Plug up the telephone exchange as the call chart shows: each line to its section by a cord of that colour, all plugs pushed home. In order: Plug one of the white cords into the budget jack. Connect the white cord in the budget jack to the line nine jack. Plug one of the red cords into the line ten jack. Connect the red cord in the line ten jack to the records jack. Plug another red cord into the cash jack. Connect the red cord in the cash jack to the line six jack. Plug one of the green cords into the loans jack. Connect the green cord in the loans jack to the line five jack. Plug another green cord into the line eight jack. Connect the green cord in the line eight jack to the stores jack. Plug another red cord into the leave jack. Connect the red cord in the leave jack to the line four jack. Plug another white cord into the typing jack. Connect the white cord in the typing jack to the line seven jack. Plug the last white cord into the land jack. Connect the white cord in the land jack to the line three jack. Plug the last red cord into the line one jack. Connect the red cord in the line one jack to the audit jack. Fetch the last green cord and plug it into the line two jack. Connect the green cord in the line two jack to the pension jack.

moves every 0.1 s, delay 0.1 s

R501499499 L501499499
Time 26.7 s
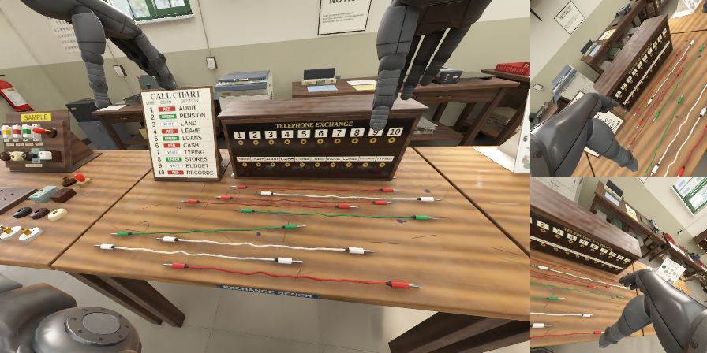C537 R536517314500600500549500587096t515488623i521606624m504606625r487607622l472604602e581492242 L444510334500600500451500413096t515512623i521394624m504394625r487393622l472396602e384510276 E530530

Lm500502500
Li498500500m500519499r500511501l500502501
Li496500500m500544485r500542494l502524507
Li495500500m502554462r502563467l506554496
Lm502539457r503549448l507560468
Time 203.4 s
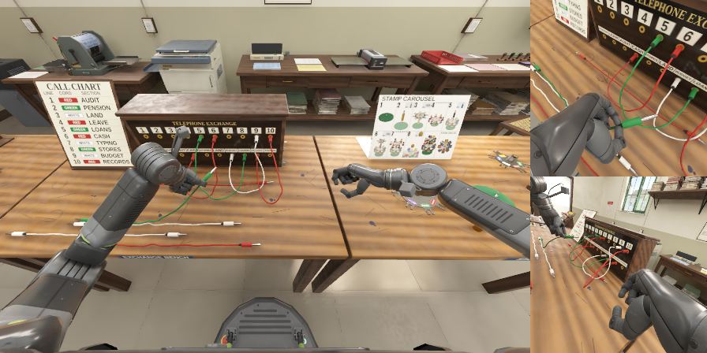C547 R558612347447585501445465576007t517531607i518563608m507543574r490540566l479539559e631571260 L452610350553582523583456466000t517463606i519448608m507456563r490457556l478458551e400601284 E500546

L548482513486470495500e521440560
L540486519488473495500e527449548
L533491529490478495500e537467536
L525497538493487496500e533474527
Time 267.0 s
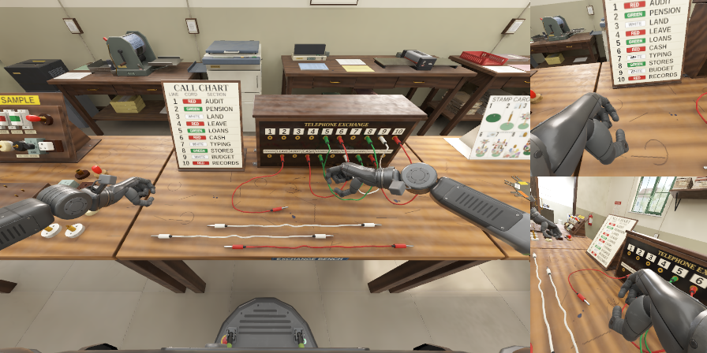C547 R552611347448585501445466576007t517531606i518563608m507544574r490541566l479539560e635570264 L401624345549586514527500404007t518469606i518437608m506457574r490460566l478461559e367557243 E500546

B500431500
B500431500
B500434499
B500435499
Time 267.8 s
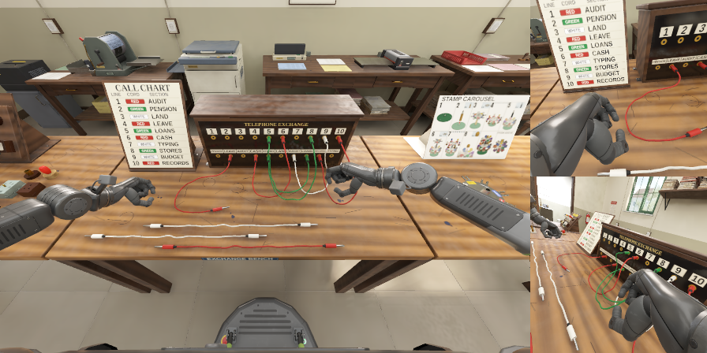C547 R552611347447585501445466576007t517531606i518563608m507544574r490541566l479539560e633570264 L401624345549586514527500404007t518469606i518437608m506457574r490460566l478461559e365557243 E500546

B501453500
B501459500
B500464500
B499469500
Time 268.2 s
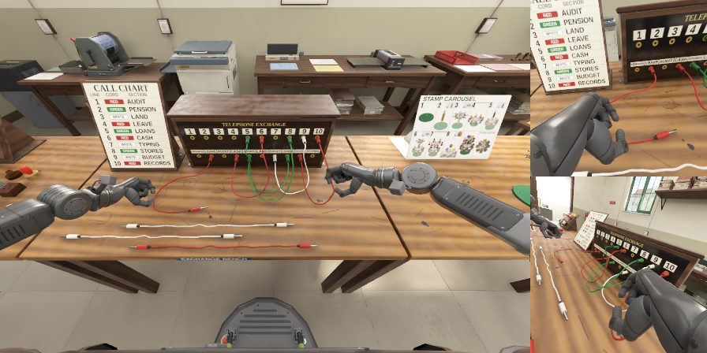C547 R552611347447585501445466576007t517531606i518563608m507544574r490541566l479539560e632570264 L401624345549586514527500404007t518469606i518437608m506457574r490460566l478461559e364557243 E500546

B500474500
B500480500
B500486500
B500492500
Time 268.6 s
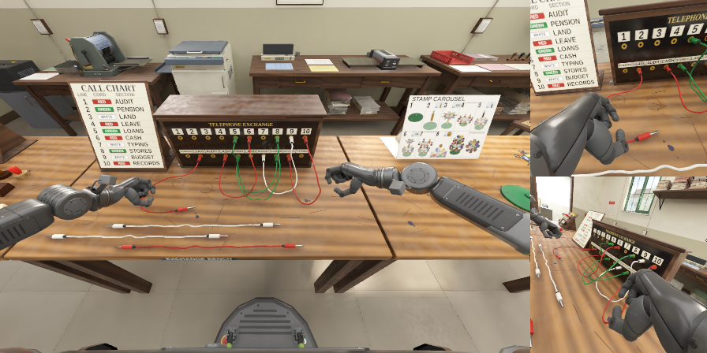C547 R552611347447585501445465576007t517531606i518563608m507544574r490541566l479539560e631570264 L401624345549586514527500404007t518469606i518437608m506457574r490460566l478461559e362557243 E500546

hold
hold
L499511498
L501522497500501500500
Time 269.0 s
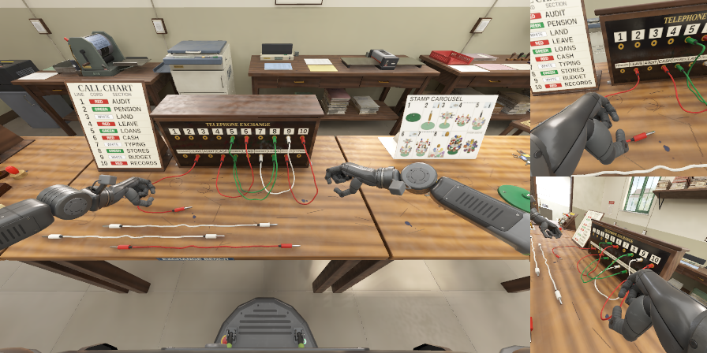C547 R552611347447585501445466576007t517531606i518563608m507544574r490541566l479539560e631570264 L401624345549586514527500404007t518469606i518437608m506457574r490460566l478461559e363558243 E500546

L503533496
L503536496500501500500
L502532495
L501522497500501500500
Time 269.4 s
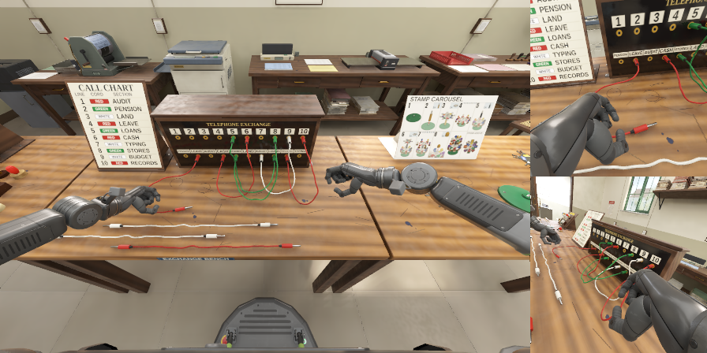C547 R552611347447585501445466576007t517531606i518563608m507544574r490541566l479539560e631570264 L402638343550586513526500403007t518469606i518437608m506457574r490460566l478461559e364564246 E500546

L500511498
hold
L500499500
hold
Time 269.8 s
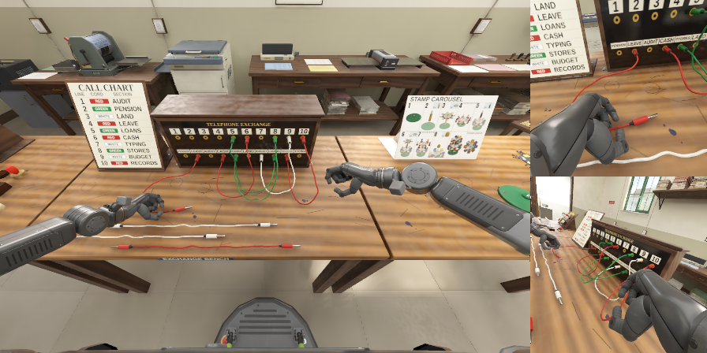C547 R552611347448585501445466576007t517531606i518563608m507544574r490541566l479539560e631570264 L402642342550586513525500403007t518469606i518437608m506457574r490460566l478461559e364565246 E500546

hold
L508505505
L516511510
L518515511499501501500
L513515508
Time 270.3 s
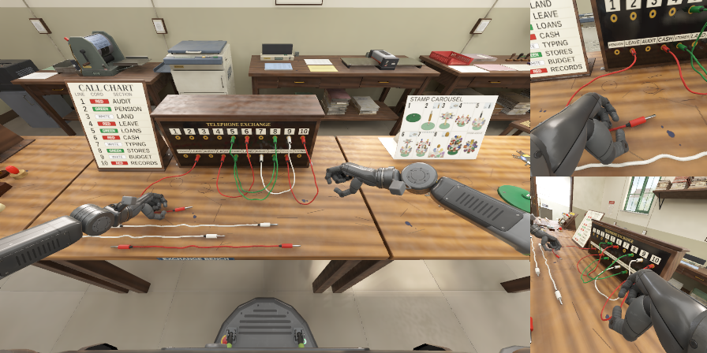C547 R552611347448585501445466576007t517531606i518563608m507544574r490541566l479539560e631570264 L406646345550586513525500403007t518469606i518437608m506457574r490460566l478461559e366571249 E500546

L507514504
L502513501
L500508500
hold
